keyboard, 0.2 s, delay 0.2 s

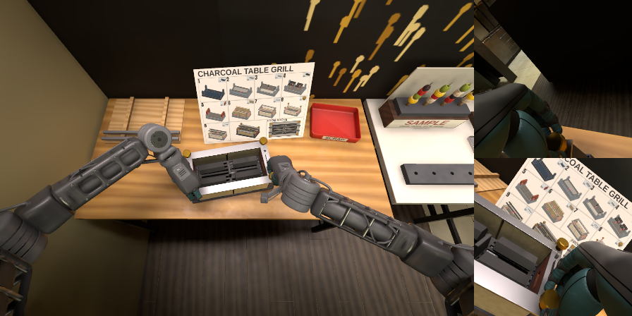R 122 695 242, 0 100 3, -11 -3 99, 20, tips 14 29 124, 24 64 125, 6 64 125, -10 43 56. L -152 695 191, 2 100 -2, -67 3 74, 20, tips 15 -28 124, 24 -63 125, 6 -64 125, -10 -43 56. Base. Head 1 66. Camera 825, 0 91 40, 100 0 0

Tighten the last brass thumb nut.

R> e18 x15 L> e18 x15
